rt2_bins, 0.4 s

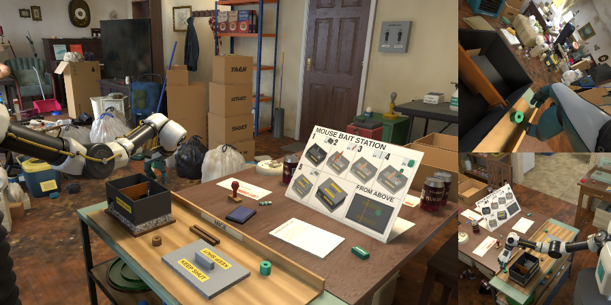R 639 -308 94, 19 -6 -98, 37 93 2, 39, tips 15 20 124, 23 74 125, 6 75 125, -10 40 66, -21 39 59. Base. Camera -477 -827 600, 93 21 -32, 23 -97 1

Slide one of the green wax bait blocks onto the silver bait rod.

0 130 129 108 124 124 132 155 128 126 128 128 129 128 128 128 128 128 128 128 128 128 128 128 128 128
